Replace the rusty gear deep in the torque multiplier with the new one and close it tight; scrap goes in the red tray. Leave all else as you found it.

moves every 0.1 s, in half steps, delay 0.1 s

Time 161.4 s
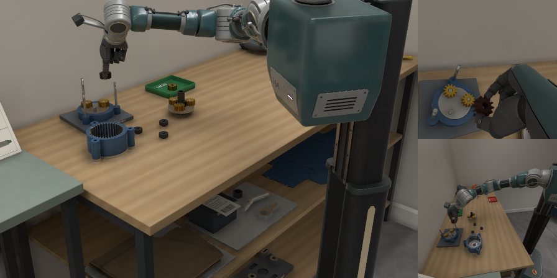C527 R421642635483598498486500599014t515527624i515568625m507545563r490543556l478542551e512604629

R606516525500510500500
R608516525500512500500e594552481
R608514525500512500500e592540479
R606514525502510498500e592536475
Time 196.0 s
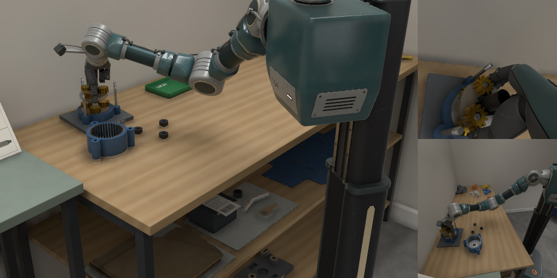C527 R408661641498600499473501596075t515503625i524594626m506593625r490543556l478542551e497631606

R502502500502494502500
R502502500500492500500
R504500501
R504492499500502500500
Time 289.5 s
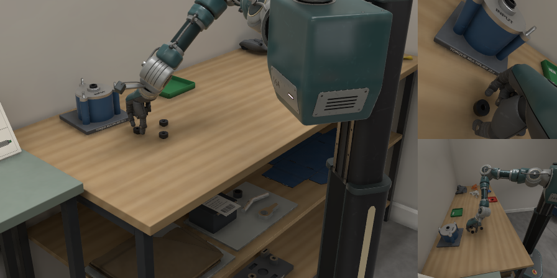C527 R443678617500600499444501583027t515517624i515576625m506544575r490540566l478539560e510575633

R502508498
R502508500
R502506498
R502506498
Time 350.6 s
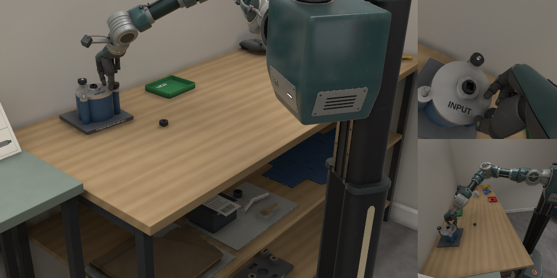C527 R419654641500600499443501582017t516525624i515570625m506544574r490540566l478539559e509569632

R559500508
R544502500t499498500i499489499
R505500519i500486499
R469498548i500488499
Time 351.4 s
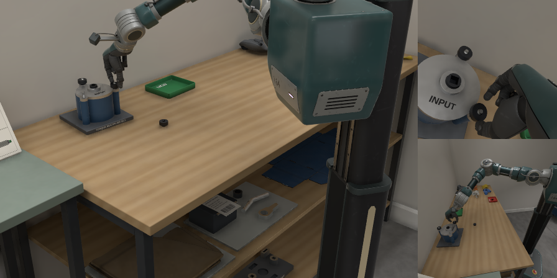C527 R421654646501600499443501582025t509516624i515567625m506544574r490540566l478539559e510567632

R497498477t505512499
R533498450t502509499
R559496470t500503500
R566496505t499499501
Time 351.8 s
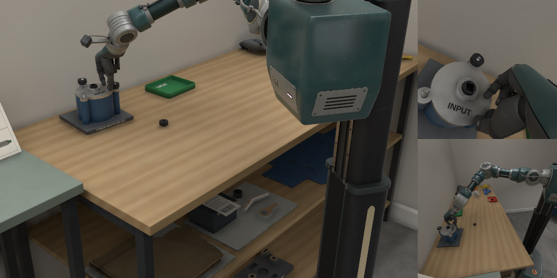C527 R418654642500600499443501582018t517524624i515570626m506544574r490540566l478539559e509569632

R555498512t498497500
R540500502i499491498
R505498507t499499500i500489498
R475498521i500492498
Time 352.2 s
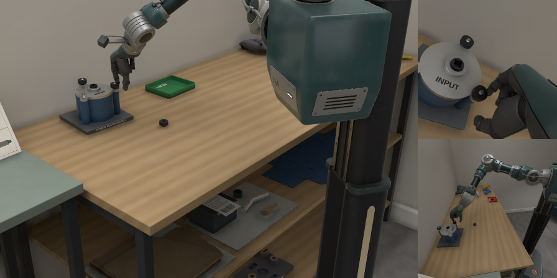C527 R430654642500600500443500582021t515524624i515575626m506544574r490540566l478539559e513558631

R468502512i500494499
R477502495i500497500
R489498490i500501501
Ri500501501
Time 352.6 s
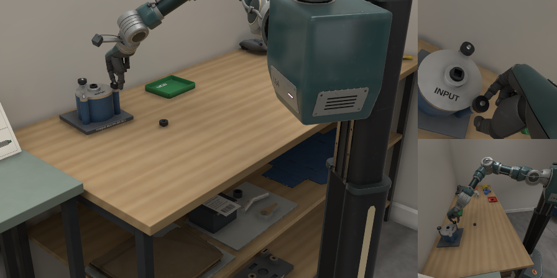C527 R424654644500600499443501582018t515523625i515568625m506544574r490540566l478539559e511563632

Ri500501501
hold
hold
hold
R500500500
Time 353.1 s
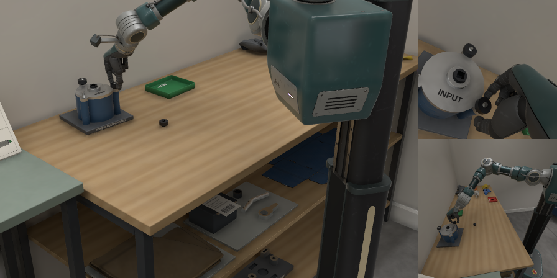C527 R424654644500600500443500582019t515523625i515570626m506544574r490540566l478539559e511564632

hold
hold
hold
Rt500504500i500494500
Rt500506500i500492500
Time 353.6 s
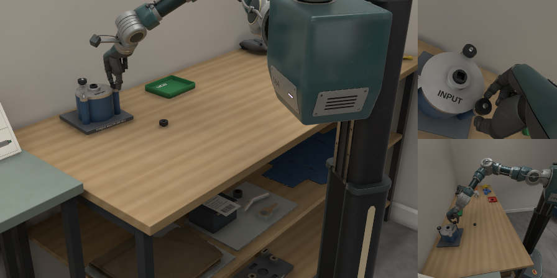C527 R423654644500600499443500582019t515523625i515570626m506544574r490540566l478539559e511564632

Rt500506500i500492499
Rt500505500i500497499
Rt500507498i501489497
Rt502519493i504477492m500500497r500500498l501501498
Rt503530488i506466486r500500497
Rt504533486i507464483m500500497l501500497
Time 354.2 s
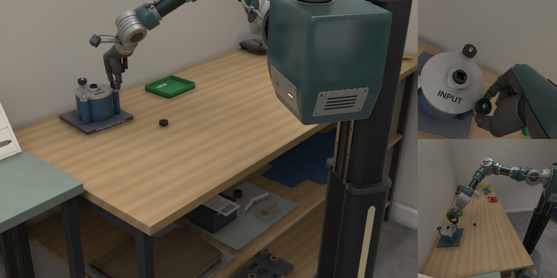C527 R423654644500600500443500582011t515529624i515565626m506544573r490540565l479539558e511564632

Rm500500497r500500497l500500498
Rm500500497r500500497l500500498
Rm500500497r500500497l500500498
Rm500500497r500500497l501501498
hold
R504498499500502500500m500500497r500501497l500501498
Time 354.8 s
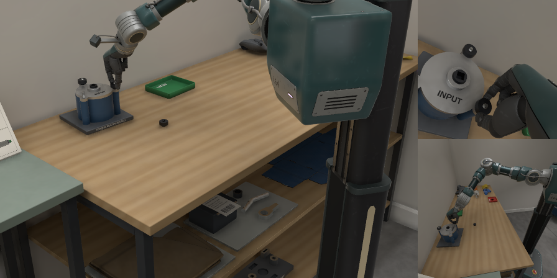C527 R423654644500600500443500582010t515529624i515564626m506544567r490540560l479540554e511564632

R504498499500514500500
R505498497500526500500m500500497l500500498
R505498497500530500500
R505498497500530500500m500501498r500501499l500501499
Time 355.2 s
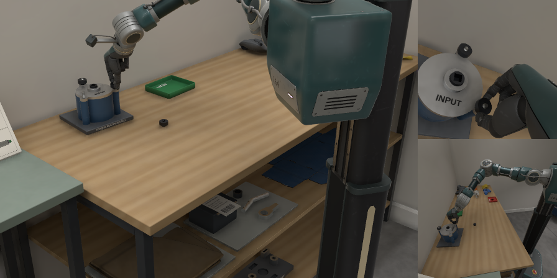C527 R423654644500600500454500589010t515529624i515565626m506544564r490541557l479541552e510566632

R505498497500532500500
R505498497500532500500
R505498497500532500500r499501499
R505498497500532500500
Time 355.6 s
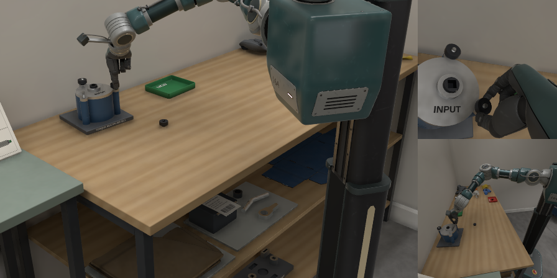C527 R423654644500600500475500597010t515529624i515565626m506545563r490542557l478542551e508573632

R505498497500532500500
R505498497500530498500
R505498497498530498500
R505498497498532500500
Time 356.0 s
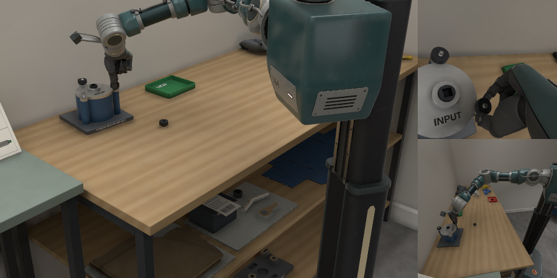C527 R423654644500600500498500600011t515529624i515565626m506545563r490542556l478542551e505581631

R505498495500532500500
R505498495500532500500
R505498495500532500500
R505500495500532500500
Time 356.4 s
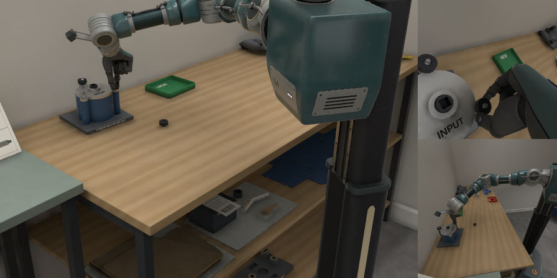C527 R423654644500600500521500598011t515529624i515565626m506545563r490542556l478542551e501588629

R505498495500532500500
R505498495500530498500
R505500495498524498500
R505498495498516500500
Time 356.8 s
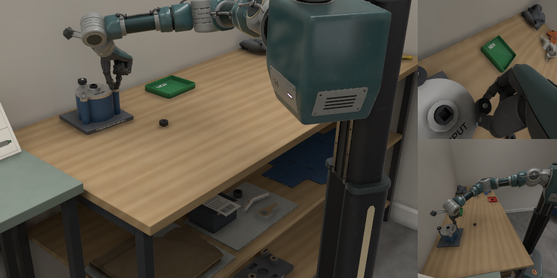C527 R423654644500600500542500591010t514529624i516565626m506545563r490542556l478542551e496595626

R505498495500512500500
R505498495500510500500
R505498495500510500500
R507498495498512500500
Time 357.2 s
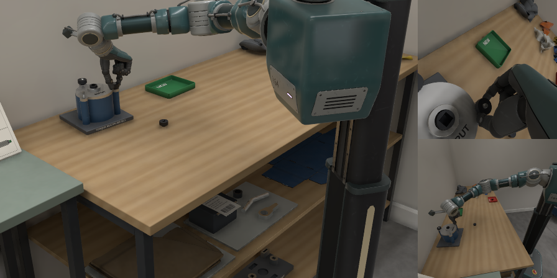C527 R423654644500600500550500587010t513529624i516565626m506545563r490542556l478542551e494597624

R507498495498512500500
R505498495500512500500
R505498495500512500500t508532486i506465484r500501500
R505498495498510500500
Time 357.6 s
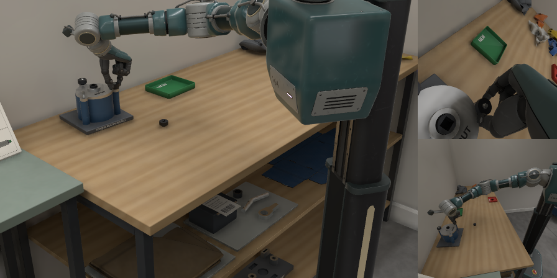C527 R423654644500600500557500582010t513529624i516565626m506545563r490542556l478542551e493598623

R505498495498510500500
R505498495500512500500
R504498499500496500500
hold
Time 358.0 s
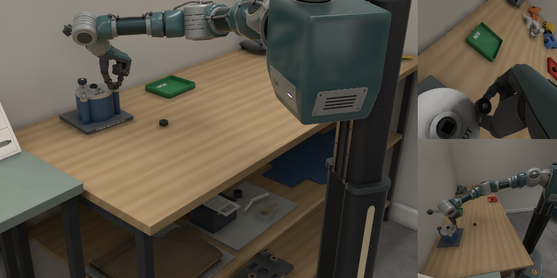C527 R423654644500600500562500579011t514529624i516565626m506545563r490543556l478542551e491600622

hold
R503498496500502500500
hold
Rt504521493i503478492
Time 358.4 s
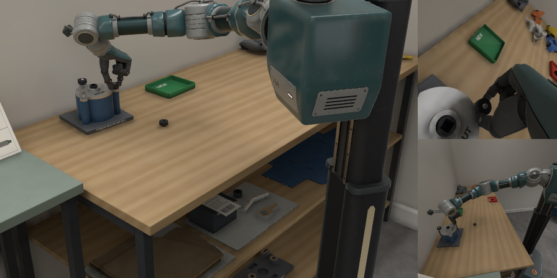C527 R423654644500600500559500581011t514529624i515564626m506545563r490543556l478542551e492599622

Rt501503499i501496499
Rt500499500i500501500
Rt500499500i500501500
R504498499t501498500i500501500
Rt501497500i500501500
Rt500494500i500506499m500499503r500499502l500499502
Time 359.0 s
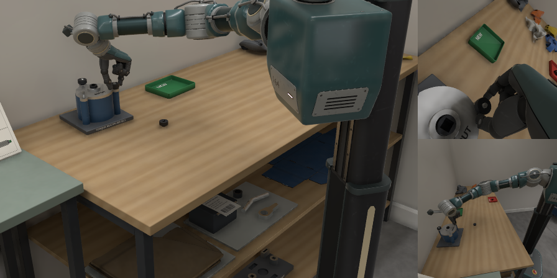C527 R423654644500600500559500581015t514527624i515567626m506545563r490543556l478542551e492599622

Rt500490500i500512499m500498507r501497504l501498503
Ri500510499m500498508r500498506l501498505
Ri500505500m500500506r500499503l500499503
Rm500501505r500500502
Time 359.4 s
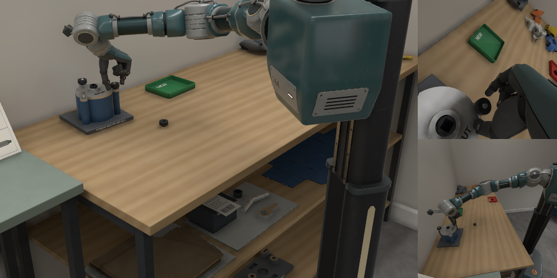C527 R423654644500600500559500581025t514519624i515576625m506543568r490541559l478540553e492599622

Rr500500502l500500502
R502488498m500500502
R502464498r500500502
R506446497500494502500r500500502l501500502
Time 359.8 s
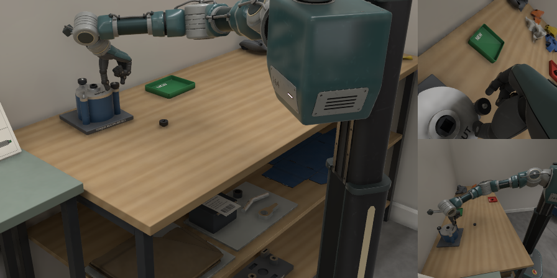C527 R423653644500600500559500581030t515516624i515578625m506544574r490540563l478539557e492599622

R517448494500482502500r500500502
R534466491500470500500r500500502
R553490483502458500500l500500501
R566518475502446500500
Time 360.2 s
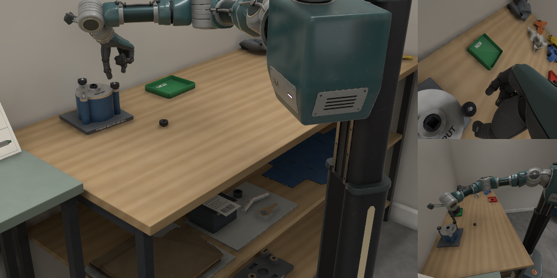C527 R426644643499600500548500587030t515516624i515578625m506544574r490540565l479539559e498591627

R575542468500438500500
R575558468498434500500e540372500
R573568470498434500500e527410492
R568572473500432500500e519442493
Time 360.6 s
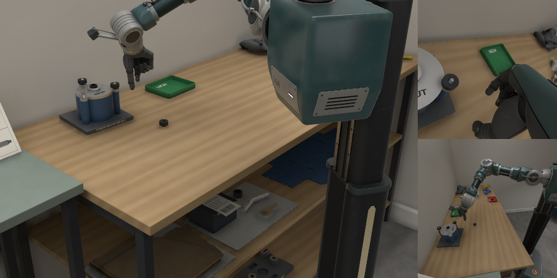C527 R441652638499600501506499600030t515516624i515578625m506544574r490540566l479539560e510563631

R568572475500432500500
R564568475500438500500
R554556475500450500500
R539540481500464500500
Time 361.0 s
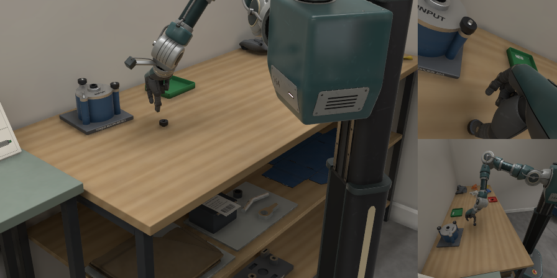C527 R456668632499600501458499591030t515516624i515578625m506544574r490540566l479539560e513554630

R519518491
R505504497500496500500
hold
hold
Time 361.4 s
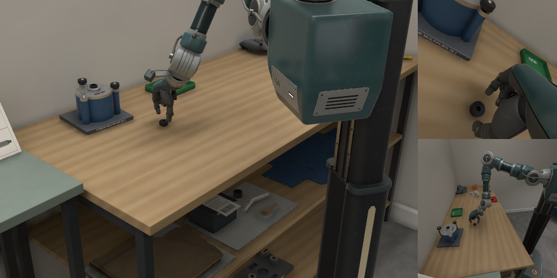C527 R461673630500600500444500583030t515516624i515578625m506544574r490540566l479539560e513554630

hold
Rt500501500i500498500
R502502498t501506500i501494500
R502506498t500501500i500499500
R502508498
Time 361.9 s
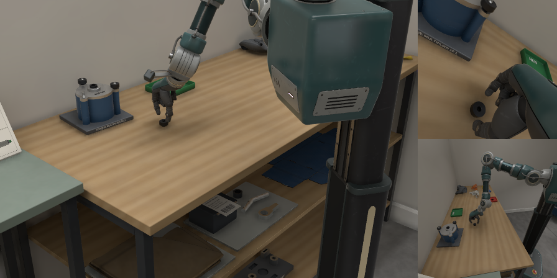C527 R461674630500600500444500583026t515518624i516575626m506544574r490540566l479539560e513555630

R502508498t500499500i499502500
R502508498
R500508500
R500508500
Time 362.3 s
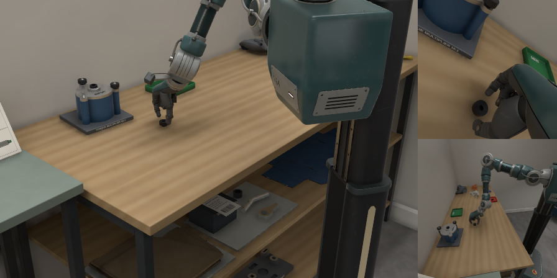C527 R461676630500600500444500583027t515518624i515576626m506544574r490540566l479539560e512556631

R502508498
R502508498
R502508498
R502506498
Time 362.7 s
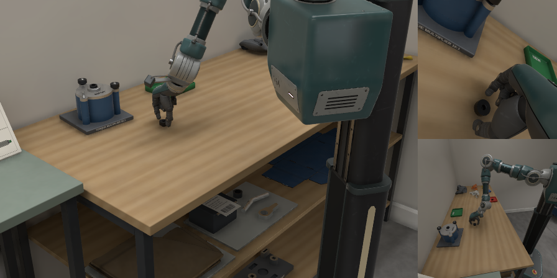C527 R461678630500600500444500583027t515518624i515577626m506544574r490540566l479539560e512558631

R502506498
R502506498
R500508498
R500508498
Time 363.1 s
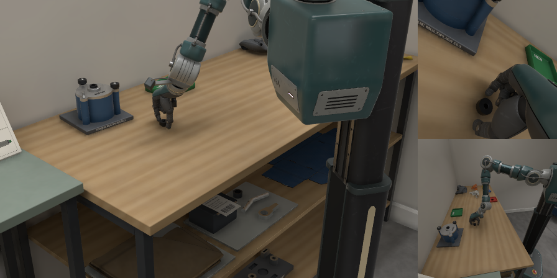C527 R461679630500600500444500583027t515518624i515577626m506544574r490540566l479539560e511560631

R502506498
R502498498
hold
hold
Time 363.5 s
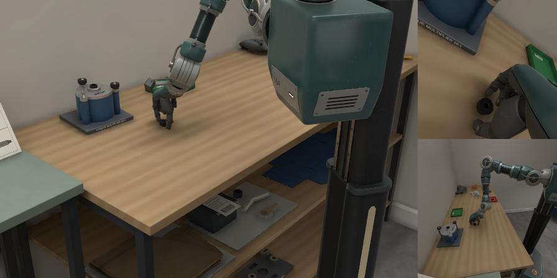C527 R461680630500600500444500583027t515518624i515577626m506544574r490540566l479539560e511560631

hold
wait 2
Rt500505500i500494500
hold
Ri500494500
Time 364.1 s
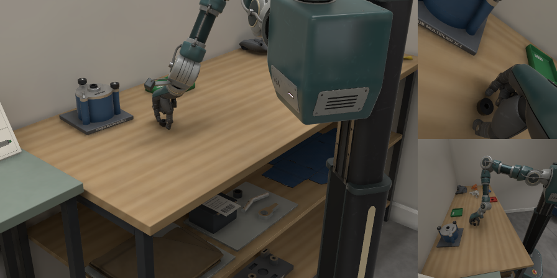C527 R461680630500600500444500583027t515518624i515576626m506544574r490540566l479539560e511560631

Rt500503500i500494500
Rt500503500i500494500
Rt500503500i500494500
Rt500503500i501493499
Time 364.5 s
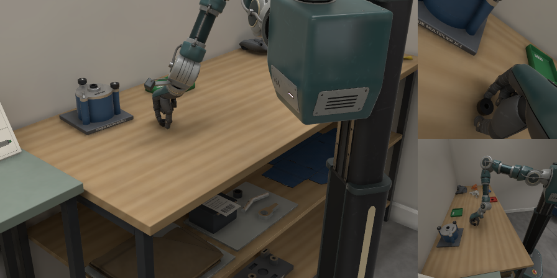C527 R461680630500600500444500583017t515524624i515568626m506544574r490540566l479539560e511560631

Rt500504500i501493499
R502500498t500501500i500497499
Rt501507498i501493498m500500499r500500499l500500499
Rt501512497i502488496m500500497r500500497l501500497
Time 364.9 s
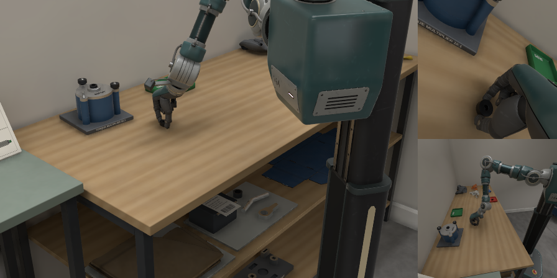C527 R461680630500600500444500583014t515525624i515564626m506544574r490540566l479539560e511560631

Rt501514497i502486496
Rt501514497m500500497r500500497
Rm500500497r500500497l501500498
Rm500500497l500500498
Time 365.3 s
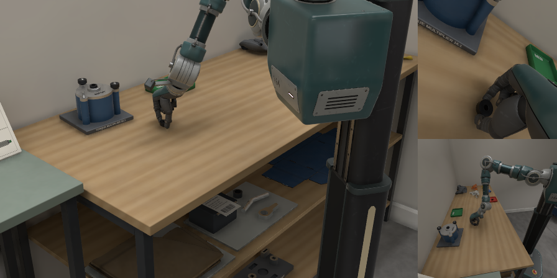C527 R461680630500600500444500583012t515526624i515563625m506544571r490540563l479539557e511560631

Rm500500497r500500497l500500498
Rm500500497r500500497l500500498
R500488498
R496462497m500500497r500501497l500501498
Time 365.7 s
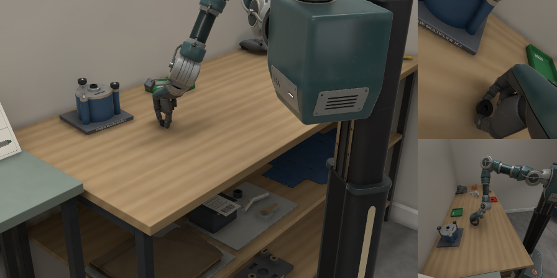C527 R461680630500600500444500583012t515526624i515563625m506544567r490540560l479539554e511560631

R482436498500500500500
R460420494
R441416492m500501498r499501499l500501499
R426418492
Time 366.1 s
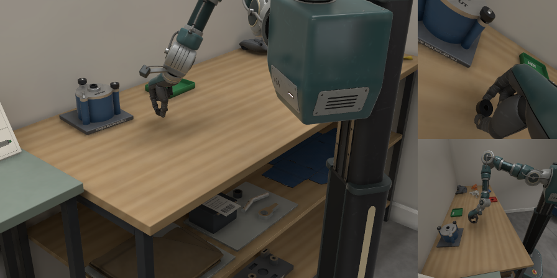C527 R457668630500600500444500583012t515526624i515563625m507544564r490541557l479540552e513552630

R420422493498500500500
R418426493r500502499l500501499
R415436490e480512499
R409450487e475544509
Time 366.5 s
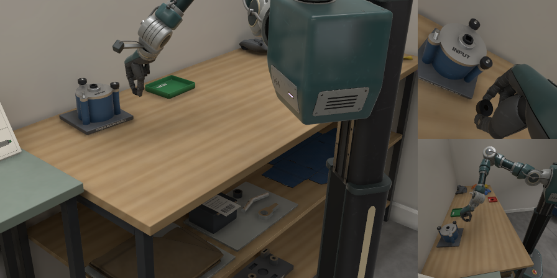C527 R440651628500600500444500583013t515526624i515563625m507545563r490542556l478541551e513548628

R407464489e470574514
R417478490
R427486490500498500500
R433492491
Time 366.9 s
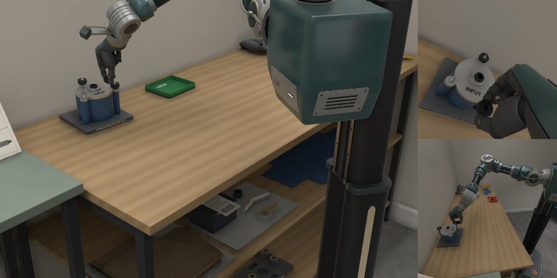C527 R420643626500600499444501583013t515526624i515563625m507545563r490543556l478542551e507561630

R438502495e470688482
R443512492e457642464
R457520488502500502500
R479528491
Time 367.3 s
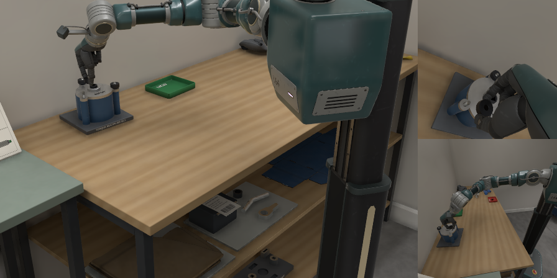C527 R406644625501600499444501583013t515526624i515563625m507545563r490543556l478542551e501596627

R496518497
hold
hold
hold
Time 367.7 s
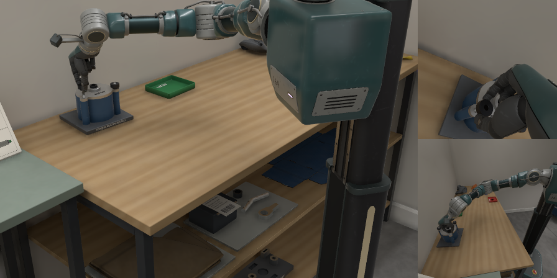C527 R403648624500600500444500583013t515526624i515563625m507545563r490543556l478542551e498600625

R502498498
R502502502
R501504504
R502506502
R502508500
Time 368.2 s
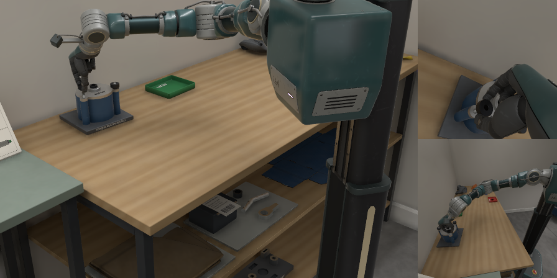C527 R403649625500600500444500583013t515526624i515563625m507545563r490543556l478542551e499600625

R502508498
R502508498
R502506498
R502506498
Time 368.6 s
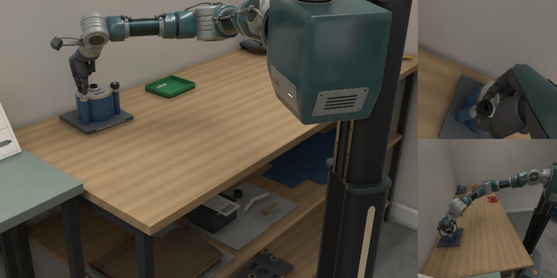C527 R402651625500600500444500583013t515526624i515563625m507545563r490543556l478542551e498601625

R502508498
R504508499
R504506499
R502506498
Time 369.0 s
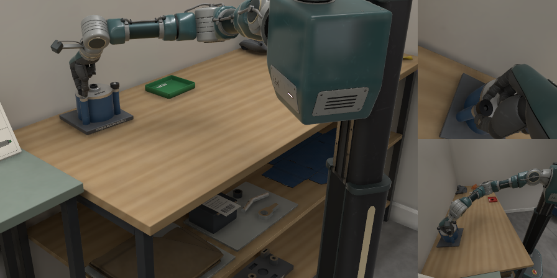C527 R402653625500600500444500583013t515526624i515563625m507545563r490543556l478542551e499602625

R502506498
R502498498
hold
hold
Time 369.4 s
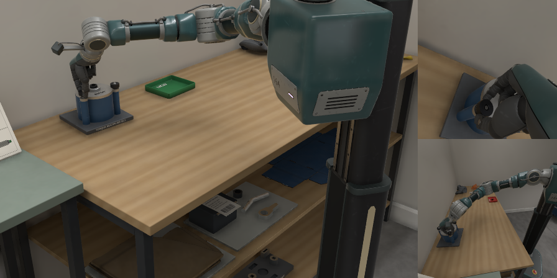C527 R403653625500600500444500583013t515526624i515563625m507545563r490543556l478542551e499603624

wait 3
Rt501512497i502489497
Rt500505499i501495499
Rt500499500i500501500
Rt500499500
Rt500498500i500502500
Rt500498500i500502500
Rt500497500i500503500
Ri500503500m500500501
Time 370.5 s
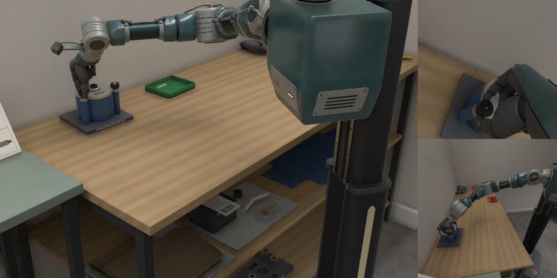C527 R402653625500600500444500583017t515523624i515566626m507545563r490543556l478542551e499603624

Rt500500499i500504500m500499505r500500503l500499501
Rt500501500m500498507r500498506l501498505
Rm500498507r500496505l500498504
R505496497m500500506r500498505l501498506
